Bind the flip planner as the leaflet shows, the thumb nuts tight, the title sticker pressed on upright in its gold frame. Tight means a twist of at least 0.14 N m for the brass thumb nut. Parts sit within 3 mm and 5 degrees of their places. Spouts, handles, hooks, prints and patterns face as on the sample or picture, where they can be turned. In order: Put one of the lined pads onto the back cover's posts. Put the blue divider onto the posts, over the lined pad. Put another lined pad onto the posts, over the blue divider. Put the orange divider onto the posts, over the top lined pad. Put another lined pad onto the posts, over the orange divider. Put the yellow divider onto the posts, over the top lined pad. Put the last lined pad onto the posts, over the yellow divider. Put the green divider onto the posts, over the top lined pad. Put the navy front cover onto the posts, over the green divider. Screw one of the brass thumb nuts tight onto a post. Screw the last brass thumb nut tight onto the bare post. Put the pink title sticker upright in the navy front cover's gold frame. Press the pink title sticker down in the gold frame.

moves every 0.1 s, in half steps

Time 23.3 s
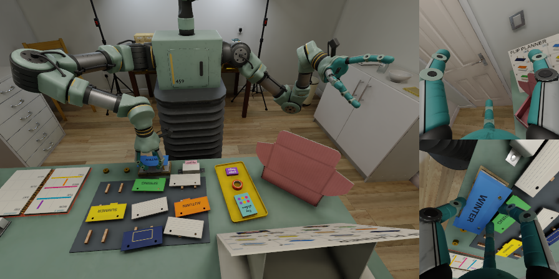C540 R443641380500600496507496400055t500446647i522514648m478515649e382548378 L609557382529507404405493471142t500582647i571459647m429459647e603617464

R498516502
R498522502
R498532502
R498534502
R498530502
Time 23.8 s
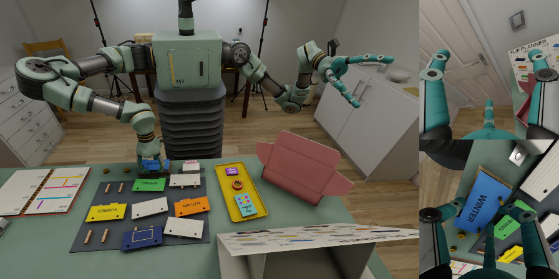C540 R443647380500600496507496400055t500446647i522514648m478515649e383553377 L609557382529507404405493471142t500582647i571459647m429459647e603617464

R498518500
hold
hold
hold
Rt500493499i503502500m497502500
hold
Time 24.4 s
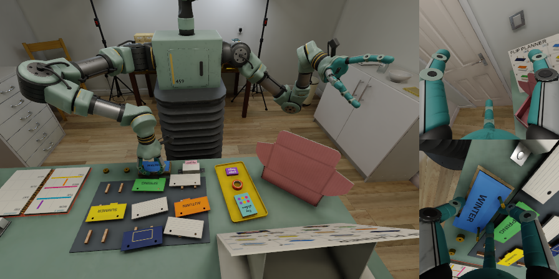C540 R443649380500600496507496400059t500443646i523515648m477515649e383555377 L609557382529507404405493471142t500582647i571459647m429459647e603617464

Rt500493500
Rt500496500i501500500m499500500
Ri501500499m498500499
Rt500498500i502500499m497500499
hold
Ri501499499m499500499
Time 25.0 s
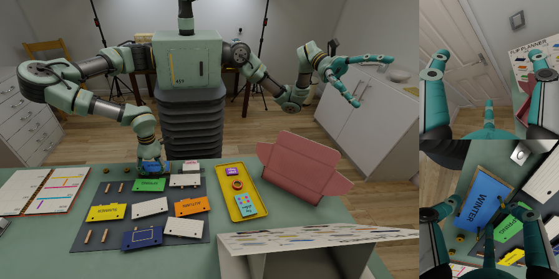C540 R443649380500600496507496400068t500437646i526516647m473516648e383555377 L609557382529507404405493471142t500582647i571459647m429459647e603617464

Rm500499499
Rt500499500m501499499
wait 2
R498480502t500501500
R502458498
R514432488
R534426478
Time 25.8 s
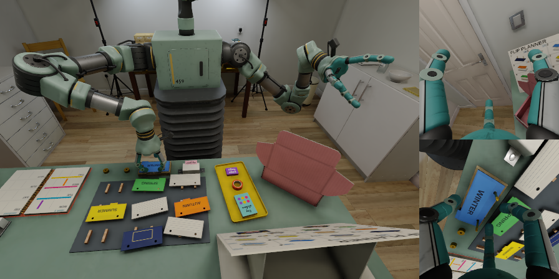C540 R445641378500600496507496400066t500437646i526515647m474515647e383550377 L609557382529507404405493471142t500582647i571459647m429459647e603617464

R566446462
R592478450502502500500
R604508444504502500500
R602520444506502500500
R580522456
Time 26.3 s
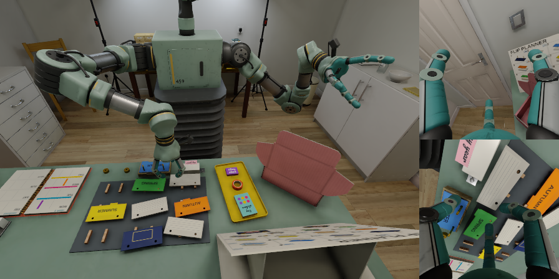C540 R466639366499600499506499400066t500437646i526515647m474515647e402546371 L610558381529507405405493471142t500582647i571459647m429459647e603617463

R554516470502500498500
R524508486
R508502496500500498500
hold
hold
hold
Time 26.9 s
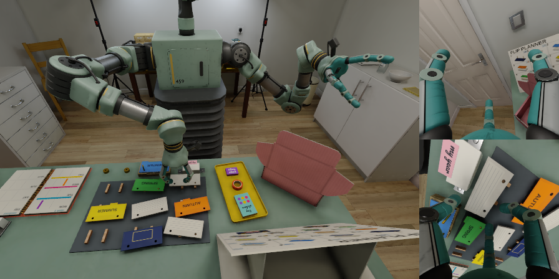C540 R471641363500600500506500400066t500437646i526515647m474515647e409549369 L609557382529507404405493471142t500582647i571459647m429459647e603617464

Rt500503500i508505500m492505500
hold
Rm493504500
hold
hold
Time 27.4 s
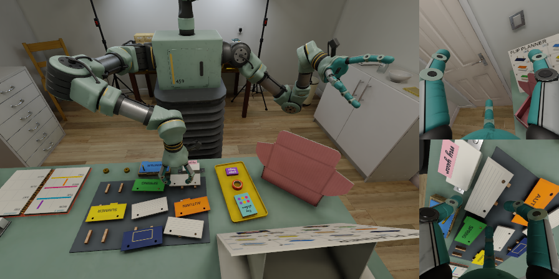C540 R471641364500600500506500400077t500440646i534520647m466520647e409549369 L609557382529507404405493471142t500582647i571459647m429459647e603617464

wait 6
R496498502
hold
hold
hold
R498510502
R498524502
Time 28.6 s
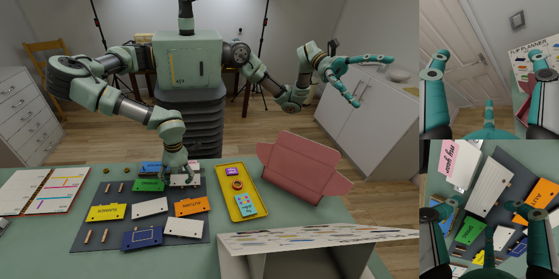C540 R471641363500600500506500400077t500440646i534520647m466520647e409549369 L609557382529507404405493471142t500582647i571459647m429459647e603617464

R498538504
R498540504
R498536502
R496528502
R498516502
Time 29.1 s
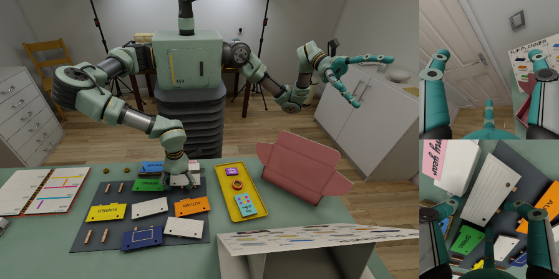C540 R471650364500600500506500400077t500440646i534520647m466520647e410556368 L609558382529507404405493471142t500582647i571459647m429459647e603617464

R498506502
hold
hold
hold
Rt500510500i494496500m506496500
hold
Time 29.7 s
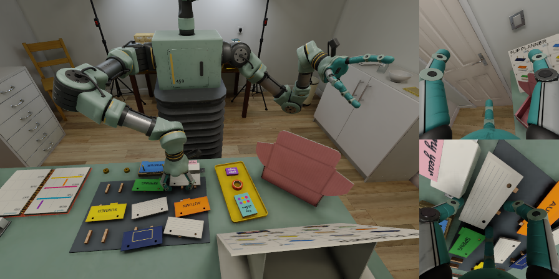C540 R471651364500600500506500400070t500445646i532518647m468518647e410556368 L609557382529507404405493471142t500582647i571459647m429459647e603617464

Ri493496500m506496500
Rt500504500i493496500m507496500
Rt500505501
Rt500507501i494496500m506496500
Rt500509501i493496499m506495499
Rt500511500i493494499m507493499
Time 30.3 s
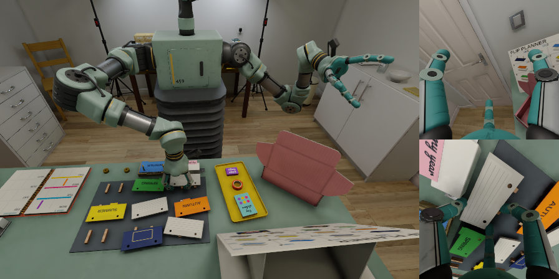C540 R471651364500600500506500400059t500448647i525516648m474516648e410556368 L609557382529507404405493471142t500582647i571459647m429459647e603617464

Rt500512499i492492497m508491497
Rt500512498i492490496m508490496
hold
hold
R498482502
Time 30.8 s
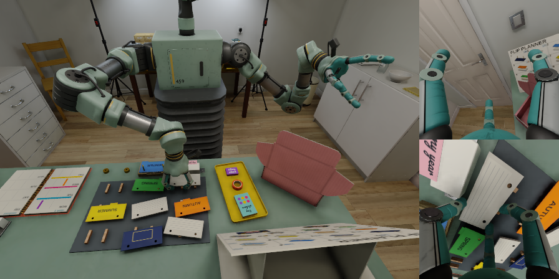C540 R471651364500600500506500400057t500448647i524515647m475515647e410556368 L609558382529507404405493471142t500582647i571459647m429459647e603617464

R498466502
R498444502
R494434504
R480434510
R462446520
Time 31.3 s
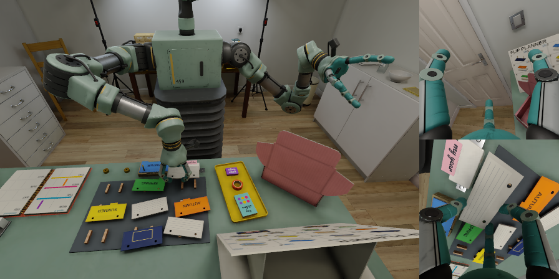C540 R469639364500600500506500400057t500448647i524515647m476515647e408548370 L610558382529507404405493471142t500582647i571459647m429459647e603617464

R434468534
R410488542
R396502550502498500500
R396506550
R402504550
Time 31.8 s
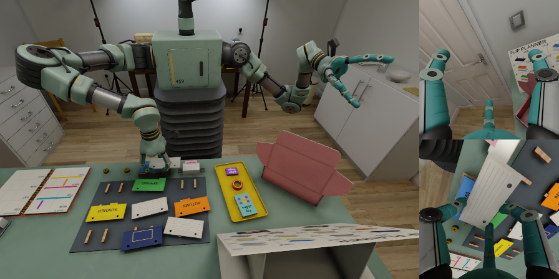C540 R449637374500600500507500400057t500448647i524515647m476515647e389544376 L609557382529507404405493471142t500582647i571459647m429459647e603617464

R412504544
R434508534
R458510522500500502500
R480508510
hold
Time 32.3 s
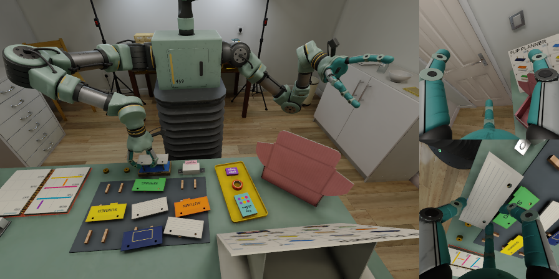C540 R437639380500600500507500400057t500448647i524515647m476515647e376546382 L609557382529507404405493471142t500582647i571459647m429459647e603617464

R498500502
hold
hold
R498502500
R498508498
R498512498
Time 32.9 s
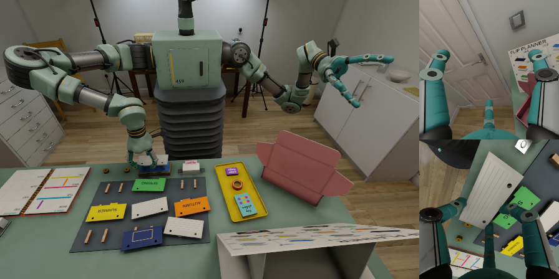C540 R437640380500600500507500400057t500448647i524515647m476515647e376547382 L609557382529507404405493471142t500582647i571459647m429459647e603617464

R500514500
R500522502
R498530502
R498534502500500498500
R498530500
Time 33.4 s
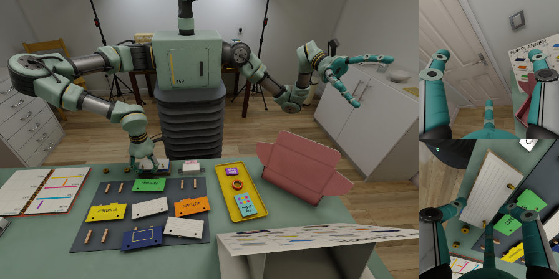C540 R437647379500600500507500400057t500448647i524515647m476515647e377552380 L609557382529507404405493471142t500582647i571459647m429459647e603617464

R498518500
hold
Rt500503500i499498499m502499499
Rt500505500i499497499
Rt500507499i498496498
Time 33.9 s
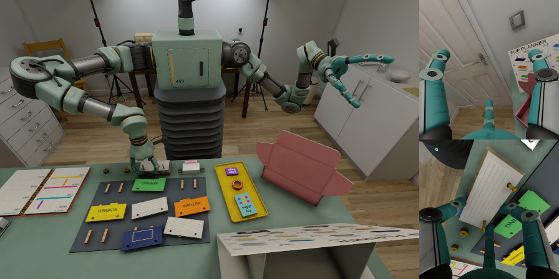C540 R437648379500600500507500400058t500447647i524515647m476515647e377554380 L609557382529507404405493471142t500582647i571459647m429459647e603617464

Rt500495500i506502499m493504500
Rt500489500
Rt500487499i506503499m492503500
Rt500492499i507505500m492503500
Rt500501500m496502500
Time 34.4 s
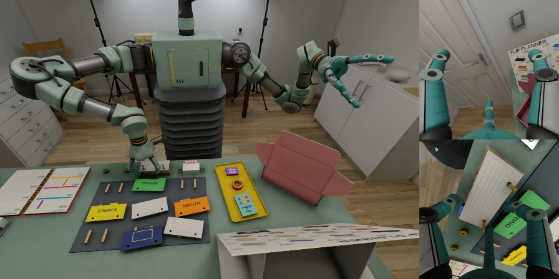C540 R437648379500600500507500400079t500434646i532519646m466520647e377554380 L609557382529507404405493471142t500582647i571459647m429459647e603617464

Rt500505501i503502501m498501500
hold
Rt500503500
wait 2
R498480502
R502458498
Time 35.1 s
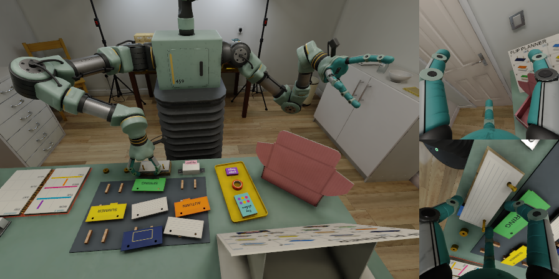C540 R437648379500600501507501400077t500440646i534520647m466520647e376553380 L609557382529507404405493471142t500582647i571459647m429459647e603617464

R516436486500498500500
R534430472500496500500
R564448450500494500500
R586474434500492500500
R602494422500492500500
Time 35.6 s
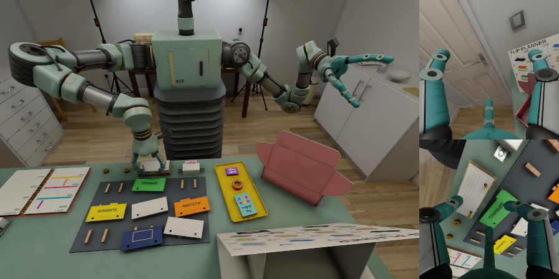C540 R447636371500600501510501401077t500440646i534520647m466520647e386544377 L609557382529507405405493471142t500582647i571459647m429459647e603617464

R606498420500492500500
R604502422500492500500
R602504422498490500500
R602510422498490498500
R602512422498490498500
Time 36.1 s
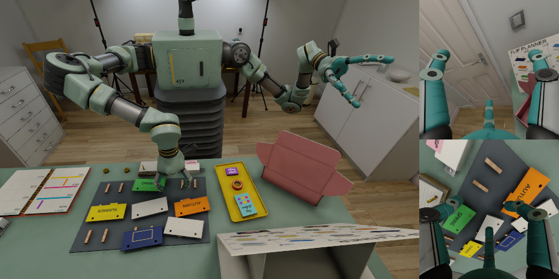C540 R471637352499600501517501401077t500440646i534520647m466520647e410548369 L610557382529507405405493471142t500582647i571459647m429459647e603617464

R596516424498492498500
R590516430498492498500
R570514444498494498500
R548508462
R522502480496498500500
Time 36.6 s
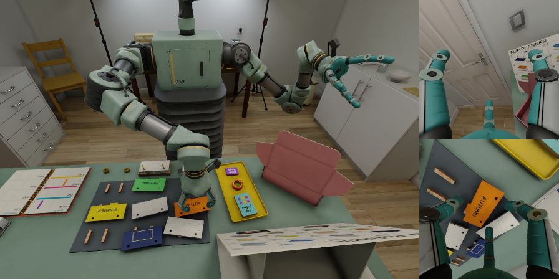C540 R491641337500600501523501403077t500440646i534520647m466520647e431558368 L610558381529507405405493471142t500582647i571459647m429459647e603617464

hold
R500498500
hold
hold
R498510504t500499500
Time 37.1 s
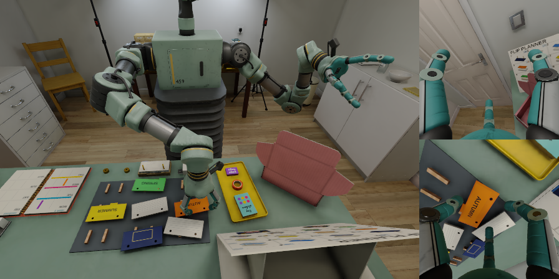C540 R492641336500600500523500403077t500440646i534520647m466520647e433558368 L609557382529507404405493471142t500582647i571459647m429459647e603617464

R500524508
R500536510
R500540508
R498536506
R498528504
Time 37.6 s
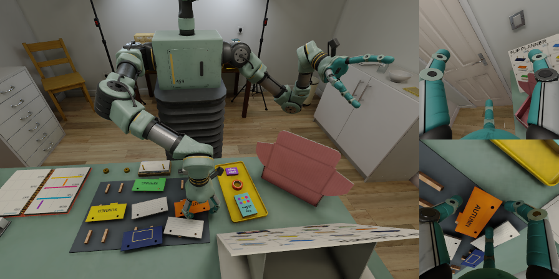C540 R492650337500600500523500403077t500440646i534520647m466520647e434563368 L610558382529507404405493471142t500582647i571459647m429459647e603617464

R496516502500498500500
hold
Rm500499500
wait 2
Rt500508500i497498500m503499500
hold
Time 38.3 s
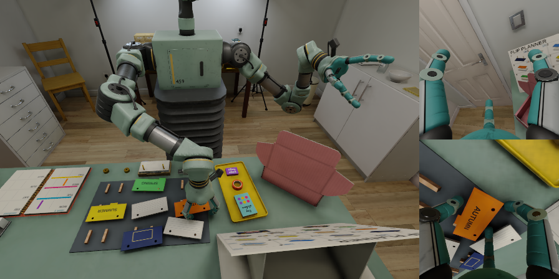C540 R492651337500600500524500403073t500444647i533519647m467519647e434565368 L609557382529507404405493471142t500582647i571459647m429459647e603617464

Rt500508500
Ri497498500m502499500
Rm502498500
Rt500503500m502498500
Rt500504500
Rt500506500i498498501m502499501
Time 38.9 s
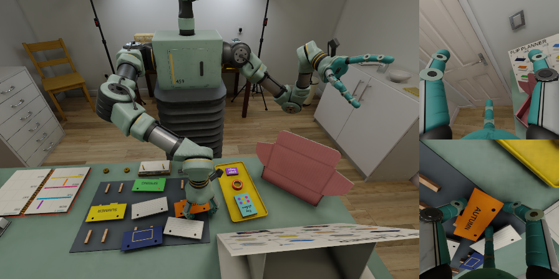C540 R492651337500600500524500403066t500449647i530518647m469518647e434565368 L609558382529507404405493471142t500582647i571459647m429459647e603617464

Rt500506500
hold
Rm501498500
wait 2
R498480502
R498458504
